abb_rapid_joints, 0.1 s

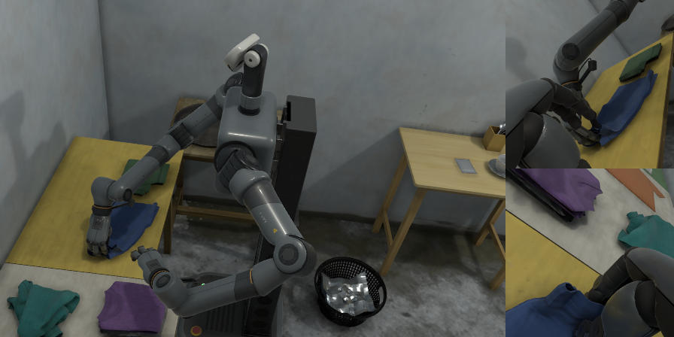R joints 43 5 -62 74 53 -56 -23, 480 182 24, 0 -5 -100, 7 100 -5, 2, tips 16 34 123, 24 52 125, 6 53 124, -13 48 121. L joints -63 63 16 116 -35 49 67, 285 335 153, 24 -35 -91, -52 74 -42, 80, tips 17 2 123, 28 -95 125, 6 -95 125, -17 -95 121. Torso joints 712. Base. Camera 64 1248 1384, -3 -76 -65, -99 -6 12
T_ROB_R: MoveAbsJ [43.0,5.0,-62.0,74.0,52.6,-56.1,-22.9], vmax, fine, tool0;
T_ROB_R: g_MoveTo 1.8;
T_ROB_R: Set_thumb [16.2,33.9,123.3];
T_ROB_R: Set_index [23.9,51.9,124.9];
T_ROB_R: Set_middle [5.6,52.5,124.2];
T_ROB_R: Set_ring [-12.6,47.7,121.5];
T_ROB_L: MoveAbsJ [-63.2,63.1,16.3,115.6,-35.4,48.7,66.9], vmax, fine, tool0;
T_ROB_L: g_MoveTo 80.4;
T_ROB_L: Set_thumb [17.0,1.9,123.4];
T_ROB_L: Set_index [28.0,-94.9,124.8];
T_ROB_L: Set_middle [5.6,-95.1,124.5];
T_ROB_L: Set_ring [-16.9,-95.0,120.9];
Set_torso [712.4];
Set_base [0.0,0.0,0.0];

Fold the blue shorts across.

T_ROB_R: MoveAbsJ [42.1,7.1,-61.1,77.8,52.6,-56.6,-22.6], vmax, fine, tool0;
T_ROB_R: g_MoveTo 0.0;
T_ROB_R: Set_thumb [18.5,52.7,116.5];
T_ROB_R: Set_index [22.9,39.9,119.9];
T_ROB_R: Set_middle [5.6,46.9,121.4];
T_ROB_R: Set_ring [-12.2,48.2,121.3];
T_ROB_L: g_MoveTo 80.3;
T_ROB_L: Set_thumb [17.1,1.1,123.3];
T_ROB_L: Set_index [27.9,-95.1,124.8];
T_ROB_L: Set_middle [5.6,-95.0,124.5];
T_ROB_L: Set_ring [-16.4,-94.8,120.8];
